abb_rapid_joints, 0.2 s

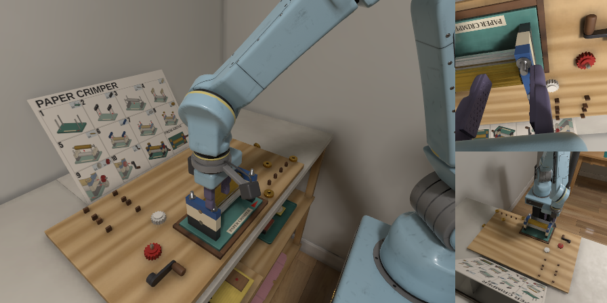R joints -34 22 -7 117 -8 48 8, 438 205 943, 0 0 -100, -6 100 0, 43. Torso joints 478. Camera 207 479 1277, 50 -69 -52, -81 -59 2
MoveAbsJ [-34.1,21.7,-7.0,116.8,-8.5,48.1,8.3], vmax, fine, tool0;
g_MoveTo 43.2;
Set_torso [477.8];

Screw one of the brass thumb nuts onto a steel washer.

MoveAbsJ [-29.6,17.0,-4.5,117.6,-11.8,52.6,-6.3], vmax, fine, tool0;
g_MoveTo 46.3;
